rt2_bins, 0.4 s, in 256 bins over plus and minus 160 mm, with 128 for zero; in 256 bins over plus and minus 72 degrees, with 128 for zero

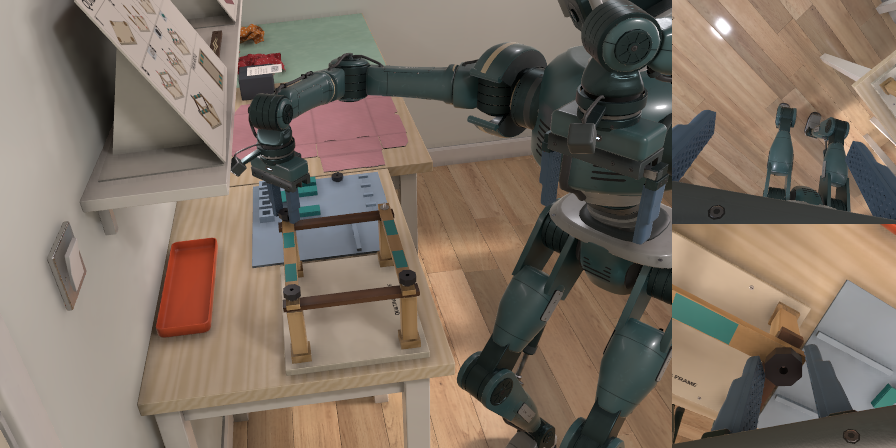R 490 -382 162, 0 0 -100, 12 -99 0, 35. L 450 214 398, 0 0 -100, 0 -100 0, 110. Base. Camera 1086 547 840, -51 -66 -55, -76 65 -8

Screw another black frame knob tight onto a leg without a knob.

0 128 128 128 128 128 213 174 128 128 128 128 128 128 0 128 128 128
